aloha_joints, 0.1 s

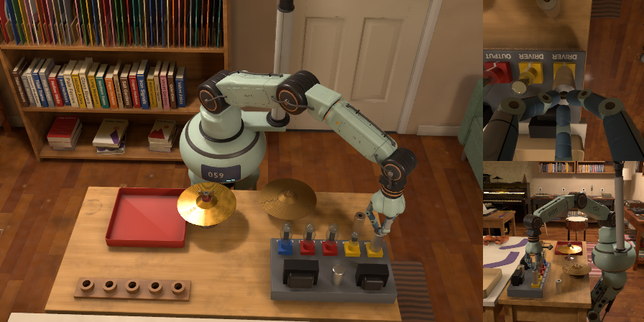R joints -49 54 51 -5 72 -10, 435 501 179, 0 -1 -100, 50 86 -1, 10, tips 0 -13 146, 11 6 147, -11 6 147. Torso joints 295. Base. Camera 1436 106 1348, -74 -2 -67, -2 100 0
[-0.851, 0.942, 0.884, -0.095, 1.249, -0.167, 0.07, 0.000, -0.013, 0.146, 0.011, 0.006, 0.147, -0.011, 0.006, 0.147, 0.295, 0.000, 0.000, 0.000]

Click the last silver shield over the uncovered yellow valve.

[-0.851, 0.939, 0.886, -0.095, 1.251, -0.167, 0.09, 0.000, -0.014, 0.147, 0.012, 0.007, 0.147, -0.012, 0.007, 0.147, 0.295, 0.000, 0.000, 0.000]
